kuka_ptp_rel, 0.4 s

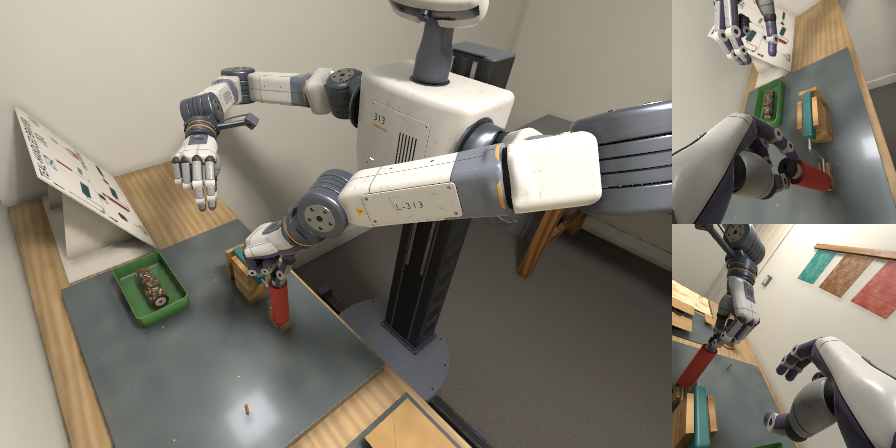R joints 70 69 -66 122 104 -28 -17, 501 -121 230, 29 50 -82, 41 71 57, 46, tips 15 16 125, 24 77 126, 7 77 126, -10 40 66, -22 39 59. L joints -50 143 49 117 116 -28 -3, 471 62 169, 0 0 -100, -42 91 0, 0, tips 3 -36 125, 26 -58 126, 6 -44 70, -10 -40 63, -21 -40 57. Torso joints 643. Base. Camera 705 472 647, -52 -59 -62, -77 64 4

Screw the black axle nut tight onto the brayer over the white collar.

R: GRIP(45.7)
L: GRIP(5.4)
L: SET_thumb({thumb_x -4.3, thumb_y 13.0, thumb_z 1.4})
L: SET_index({index_x 2.4, index_y -12.5, index_z 2.1})
